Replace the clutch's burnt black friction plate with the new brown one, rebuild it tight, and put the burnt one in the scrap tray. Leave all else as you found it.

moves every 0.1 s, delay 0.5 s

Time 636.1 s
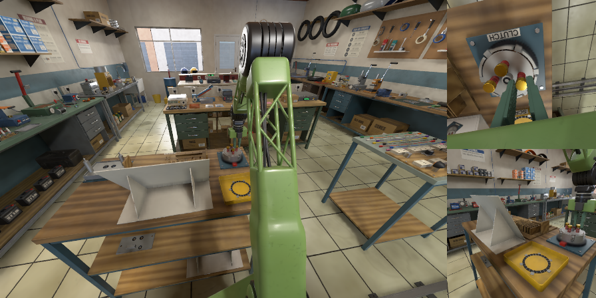C531 R523630462500600500600500509020e529494372 E478532

R500501500500542500500
R500501500500542500500
R500501500500542500500
R500501500500542500500
R500501500500542500500
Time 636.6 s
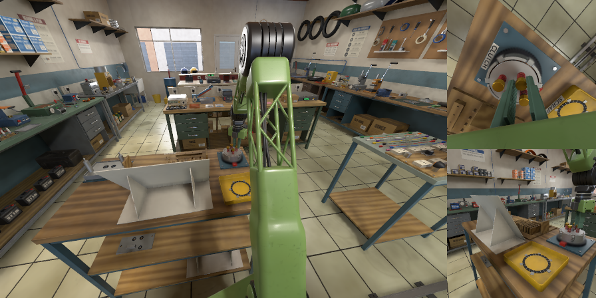C531 R523630462500600500577500437020e529494372 E478532

R500501500500542500500
R500501500500542500500
R500501500500542500500
R500501500500542500500
R500501500500542500500
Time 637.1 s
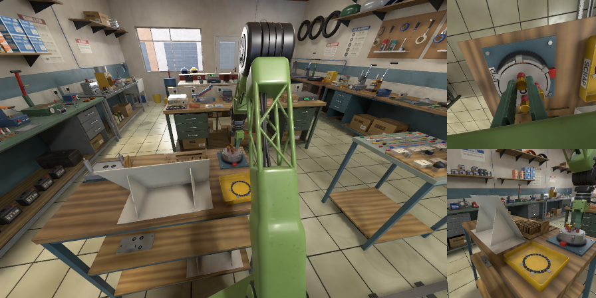C531 R523630462500600500511500401020e529494372 E478532

R500501500500541500500
R500501500500541500500
R500501500500542500500
R500501500500533500500
R500501500500516500500
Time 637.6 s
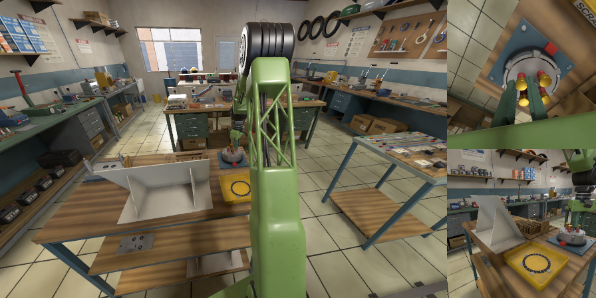C531 R523630462500600500438500422020e529495372 E478532

R500501500500505500500
hold
hold
R500501500500500500510
R500501500500500500508
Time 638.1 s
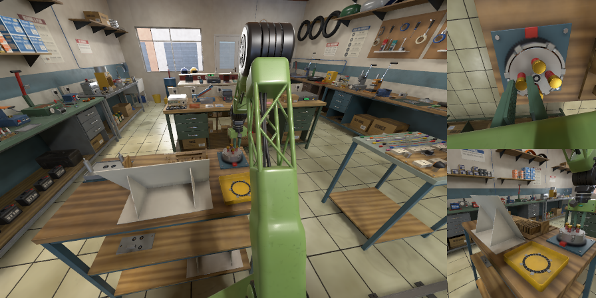C531 R523630462500600500405500470020e529495372 E478532

hold
hold
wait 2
R500500500500491500500
R500500500500474500500
R500500500500462500500
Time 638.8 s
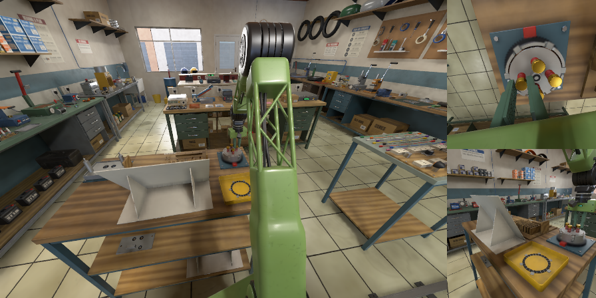C531 R523631462500600500404500471027e529495372 E478532

R500500500500459500500
R500500500500459500500
R500500500500459500500
R500500500500459500500
R500500500500459500500
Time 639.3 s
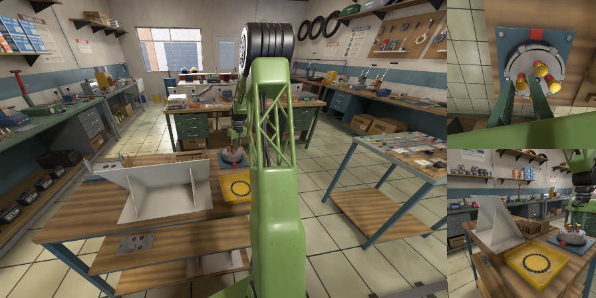C531 R523631462500600500419500441028e529495372 E478532

R500500500500459500500
R500500500500459500500
R500500500500459500500
R500500500500459500500
R500500500500459500500
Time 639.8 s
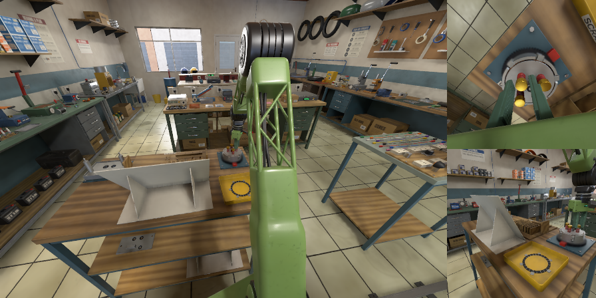C531 R523631462500600500483500401028e529495372 E478532

R500500500500459500500
R500500500500459500500
R500500500500459500500
R500500500500459500500
R500500500500459500500
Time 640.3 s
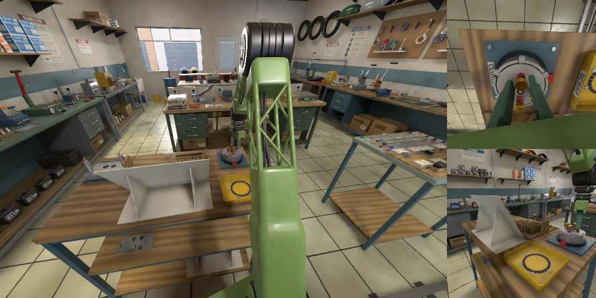C531 R523631462500600500557500418028e529495372 E478532

R500500500500459500500
R500500500500459500500
R500500500500459500500
R500500500500458499500
R500500500500458499500
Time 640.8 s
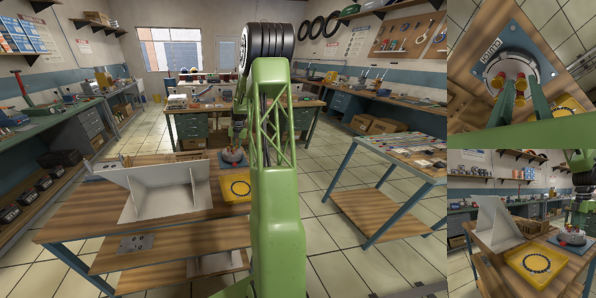C531 R523631462500600500598500481028e529495372 E478532

R500500500500459500500
R500500500500459500500
R500500500500459500500
R500500500500459500500
R500500500500459500500
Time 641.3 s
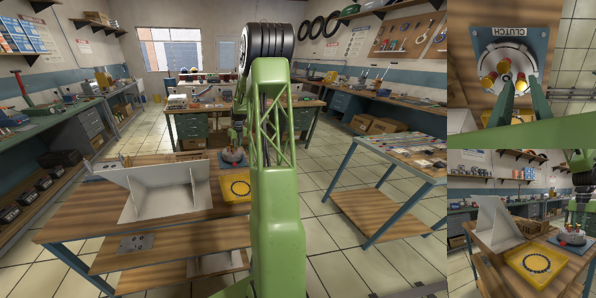C531 R523631462500600500583500556028e529495372 E478532

R500500500500459500500
R500500500500459500500
R500500500500459500500
R500500500500459500500
R500500500500459500500
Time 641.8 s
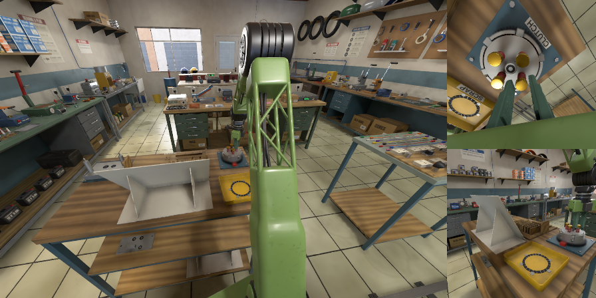C531 R523631462500600500520500598028e529495372 E478532

R500500500500459500500
R500500500500459500500
R500500501500459500500
R500500501500459500500
R500500500500462500500
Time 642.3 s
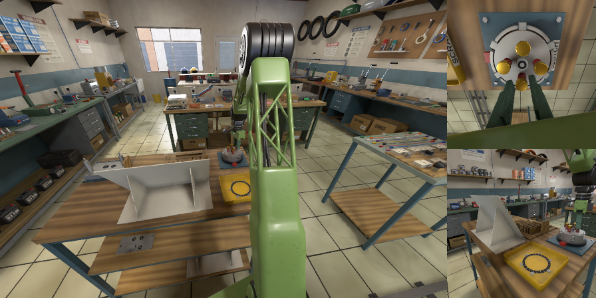C531 R523631462500600500446500584028e529495372 E478532

R500500499500476500500
R500500500500491500500
hold
hold
R500500500500501500472
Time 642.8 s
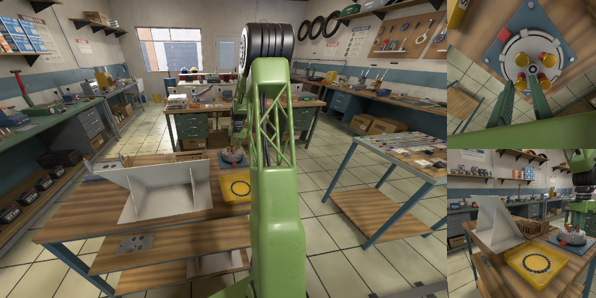C531 R523631462500600500403500524028e529495372 E478532

hold
R500500500500500500500
hold
hold
hold
hold
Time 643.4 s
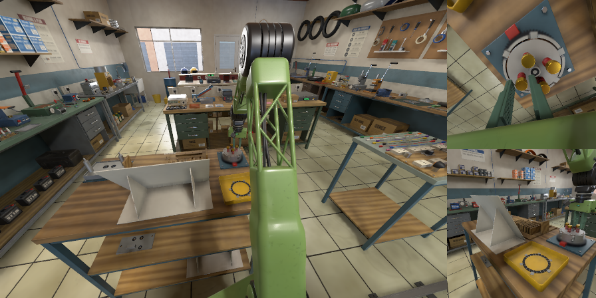C531 R523631462500600500401500516028e529495372 E478532

hold
R500500500500503500500
R500500500500517500500
R500500500500533500500
R500500500500540500500
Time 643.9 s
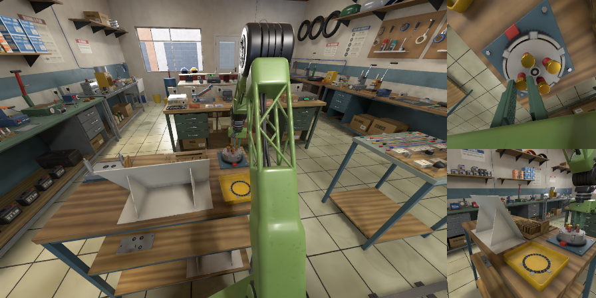C531 R523631462500600500401500516020e529495372 E478532

R500500500500541500500
R500500500501541500500
R500500500501541500500
R500500500500541500500
R500500500500541500500
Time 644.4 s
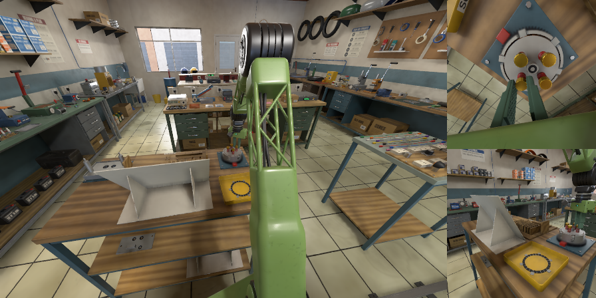C531 R523631462500600500416500554020e529495373 E478532

R500500500500541500500
R500500500500541500500
R500500500500541500500
R500500500501541500500
R500500500500541500500
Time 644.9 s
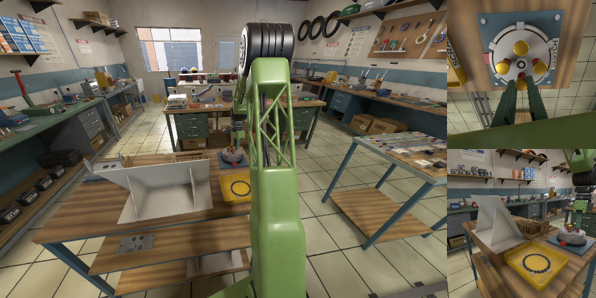C532 R523631462500600500478500597020e529495372 E478532

R500500501500542500500
R500500501500542500500
R500500500500541500500
R500500500500541500500
R500500500500541500500
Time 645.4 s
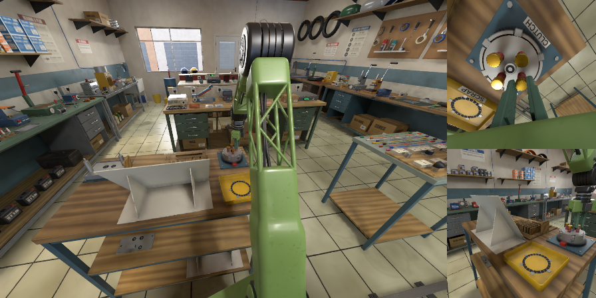C531 R523631462500600500552500585020e529495372 E478532

R500500500500541500500
R500500500500541500500
R500500500500541500500
R500500500500541500500
R500500500500541500500
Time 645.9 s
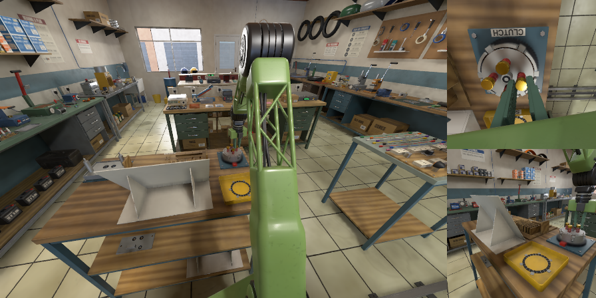C531 R523631462500600500597500524020e529495372 E478532

R500500500500541500500
R500500500500542500500
R500500500500542500500
R500500500500541500500
R500500500500541500500
